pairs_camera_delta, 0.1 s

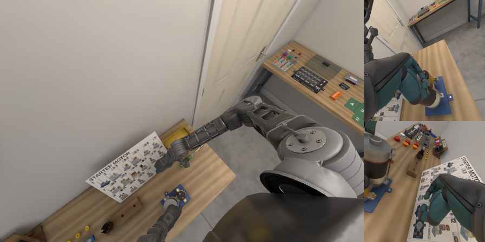R -96 273 816, 0 43 90, -88 43 -20, 5, tips 17 32 107, 18 62 108, 6 43 74, -10 40 66. L -32 463 698, 6 46 89, -59 73 -34, 0, tips 18 -35 106, 19 -57 108, 7 -45 63, -10 -43 56. Base. Camera 1027, 0 -43 -90

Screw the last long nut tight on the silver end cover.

R: position x=+0 y=+0 z=+0 grip=+1 thumb thumb_x=+0 thumb_y=-1 thumb_z=+0 index index_x=+0 index_y=+1 index_z=+0 middle middle_x=+0 middle_y=+0 middle_z=+0 ring ring_x=+0 ring_y=+0 ring_z=+0 | L: position x=+0 y=+0 z=+0 grip=+5 thumb thumb_x=+0 thumb_y=+2 thumb_z=+0 index index_x=+0 index_y=-4 index_z=+0 middle middle_x=+0 middle_y=+0 middle_z=+2 ring ring_x=+0 ring_y=+1 ring_z=+2 | base forward=+0 left=+0 turn_left=+0.0
